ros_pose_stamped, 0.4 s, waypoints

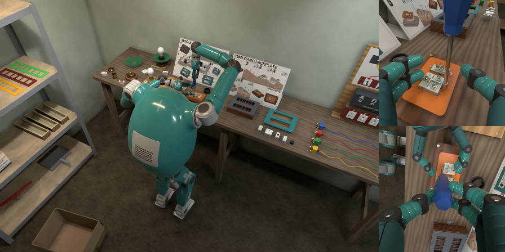R 451 56 1041, 0 4 -100, 97 26 1, 12, tips 0 -15 145, 12 17 146, -12 12 146. L 456 72 913, 37 -87 -33, -92 -39 -1, 50, tips 0 34 145, 12 -33 147, -12 -33 147. Base. Camera -874 -666 2171, 59 34 -73, 50 -87 0
right_pose: {position: {x: 0.4511, y: 0.0565, z: 1.0409}, orientation: {x: -0.608, y: -0.794, z: -0.015, w: 0.010}}
right_gripper: {position: 0.0120}
right_thumb: {thumb_x: 0.0000, thumb_y: -0.0151, thumb_z: 0.1447}
right_index: {index_x: 0.0115, index_y: 0.0166, index_z: 0.1461}
right_middle: {middle_x: -0.0115, middle_y: 0.0115, middle_z: 0.1460}
left_pose: {position: {x: 0.4559, y: 0.0721, z: 0.9131}, orientation: {x: 0.679, y: -0.451, z: 0.486, w: 0.316}}
left_gripper: {position: 0.0496}
left_thumb: {thumb_x: 0.0000, thumb_y: 0.0339, thumb_z: 0.1454}
left_index: {index_x: 0.0115, index_y: -0.0330, index_z: 0.1465}
left_middle: {middle_x: -0.0115, middle_y: -0.0326, middle_z: 0.1465}
base: {forward: 0.0000, left: 0.0000, turn_left: 0.000}

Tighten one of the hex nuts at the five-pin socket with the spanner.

right_pose: {position: {x: 0.4487, y: 0.0581, z: 1.0401}, orientation: {x: -0.893, y: -0.450, z: -0.011, w: 0.009}}
right_gripper: {position: 0.0000}
right_thumb: {thumb_x: 0.0000, thumb_y: 0.0019, thumb_z: 0.1367}
right_index: {index_x: 0.0115, index_y: 0.0000, index_z: 0.1394}
right_middle: {middle_x: -0.0115, middle_y: 0.0008, middle_z: 0.1415}
left_pose: {position: {x: 0.4565, y: 0.0722, z: 0.9141}, orientation: {x: 0.678, y: -0.451, z: 0.487, w: 0.316}}
left_gripper: {position: 0.0505}
left_thumb: {thumb_x: 0.0000, thumb_y: 0.0345, thumb_z: 0.1453}
left_index: {index_x: 0.0115, index_y: -0.0334, index_z: 0.1464}
left_middle: {middle_x: -0.0115, middle_y: -0.0330, middle_z: 0.1465}
base: {forward: -0.0001, left: -0.0002, turn_left: 0.000}
